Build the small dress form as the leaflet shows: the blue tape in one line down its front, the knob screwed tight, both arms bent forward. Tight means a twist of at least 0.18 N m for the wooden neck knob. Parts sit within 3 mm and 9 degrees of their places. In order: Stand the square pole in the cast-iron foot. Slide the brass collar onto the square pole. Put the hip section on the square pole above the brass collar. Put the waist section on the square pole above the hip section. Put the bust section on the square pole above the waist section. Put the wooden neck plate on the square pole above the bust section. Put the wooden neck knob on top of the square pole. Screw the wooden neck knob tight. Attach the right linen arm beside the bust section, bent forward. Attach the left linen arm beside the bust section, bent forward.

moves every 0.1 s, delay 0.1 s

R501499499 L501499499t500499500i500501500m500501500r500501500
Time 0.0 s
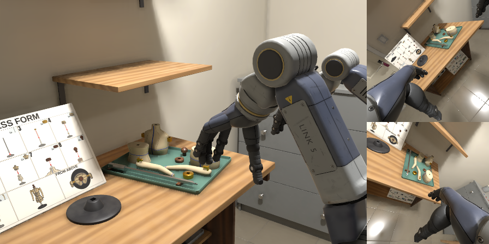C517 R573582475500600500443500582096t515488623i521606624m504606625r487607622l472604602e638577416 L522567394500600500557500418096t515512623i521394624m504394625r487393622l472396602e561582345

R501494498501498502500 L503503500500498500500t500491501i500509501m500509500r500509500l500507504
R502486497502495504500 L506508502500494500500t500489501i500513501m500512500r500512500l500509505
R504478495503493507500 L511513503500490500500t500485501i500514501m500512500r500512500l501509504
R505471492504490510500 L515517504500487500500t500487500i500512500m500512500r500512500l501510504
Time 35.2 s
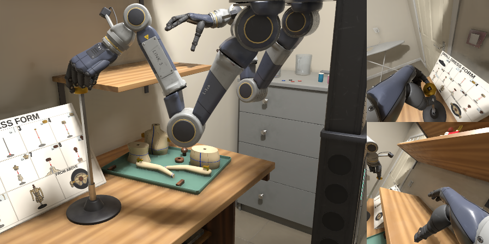C517 R498522580439574473426434488096t515488623i521606624m504606625r487607622l472604602e565571574 L431545478465587535573502568019t516477624i515430625m506455563r490457556l478458551e502571465

hold
hold
L502511500
L502524499
L502534499
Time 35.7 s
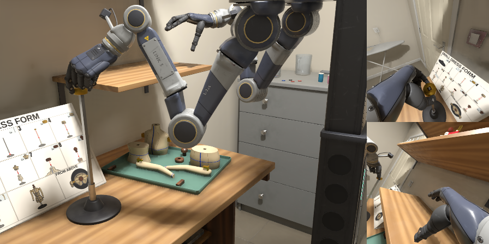C517 R498522580439574473426434488096t515488623i521606624m504606625r487607622l472604602e565571574 L431549478466587535573501568019t516477624i515430625m506455563r490457556l478458551e506574464

L501540499
L501543500500499500500
L502543500
L502543500
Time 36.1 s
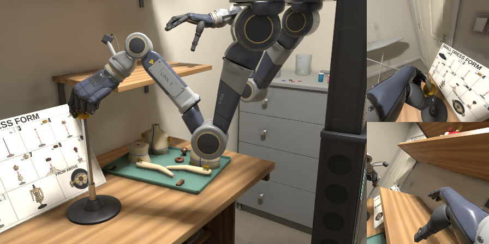C517 R498522580439574473426434488096t515488623i521606624m504606625r487607622l472604602e565571574 L431567477465587535573501569019t516477624i515430625m506455563r490457556l478458551e523581463

L501543500
L501542500
L502542499
L502543499
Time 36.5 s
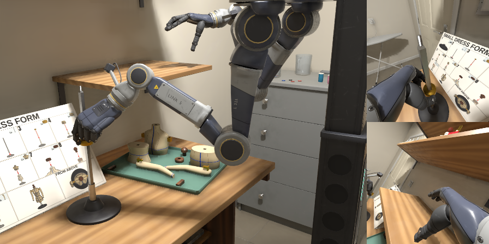C517 R498522580439574473426434488096t515488623i521606624m504606625r487607622l472604602e565571574 L431586478465587535573501569019t516477624i515430625m506455563r490457556l478458551e536583462

L501543500
L501541500
L502538499
L502529499
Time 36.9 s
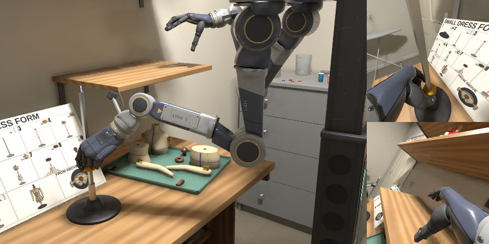C517 R498522580439574473426434488096t515488623i521606624m504606625r487607622l472604602e565571574 L431605478465587535573501569019t516477624i515430625m506455563r490457556l478458551e543584461

L501518500
L501508500t500484496i503518495
L501502499
hold
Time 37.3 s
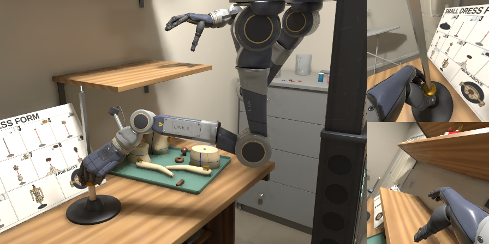C517 R498522580439574473426434488096t515488623i521606624m504606625r487607622l472604602e565571574 L431613478465587535573501569019t515477624i515430625m506455563r490457556l478458551e545584461

hold
hold
L501500500t500491498i501509498
Lt500499500i499500500
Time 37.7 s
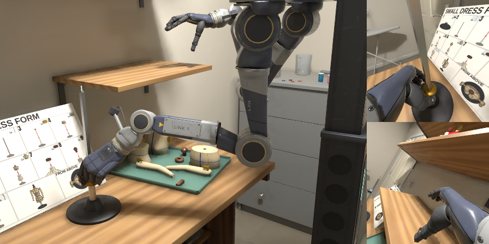C517 R498522580439574473426434488096t515488623i521606624m504606625r487607622l472604602e565571574 L431613478465587535573501569020t515477624i516430625m506455563r490457556l478458551e545584461

Lt500501500i500498500
Lt500503500i500497500
Lt500504500i501497500
Lt500508500i500493500m500501503r500501502l500501501
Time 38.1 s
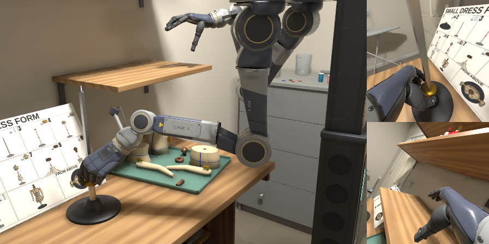C517 R498522580439574473426434488096t515488623i521606624m504606625r487607622l472604602e565571574 L431613478465587535573501569024t515480624i516426625m506455563r490457556l478458551e545584461

Lt500508500i500493500m500501506r500503503l500501504
Lr500502506l500501503
Lm500500506r500501504l501501505
Lm500500506r500500503l501501504
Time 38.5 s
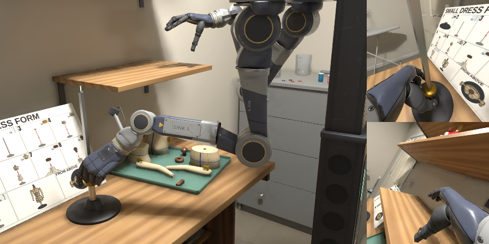C517 R498522580439574473426434488096t515488623i521606624m504606625r487607622l472604602e565571574 L431613478465587535573501569035t515488624i516420625m506457569r490460561l478460555e545584461

Lm500500505r500500502l500500503
Lr500500502l500500502
Lr500500502
Lm500500501r500500502
L503494497r500500502l501500501
